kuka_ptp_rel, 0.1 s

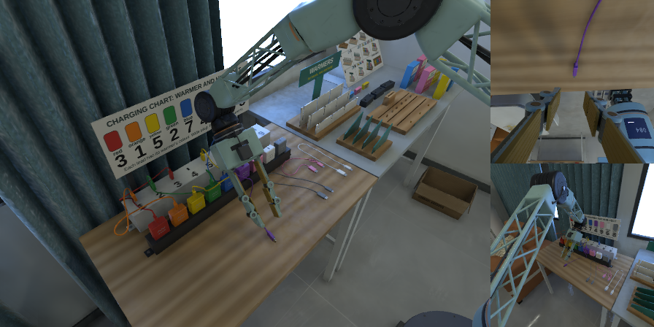R joints -19 58 76 17 86 25, 701 330 102, -67 8 -74, -20 -98 8, 46. Torso joints 90. Camera 370 715 744, 55 -51 -66, -69 -72 -2

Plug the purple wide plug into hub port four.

PTP_REL {A1 0.00, A2 0.20, A3 -0.03, A4 -0.01, A5 -0.12, A6 -0.01}
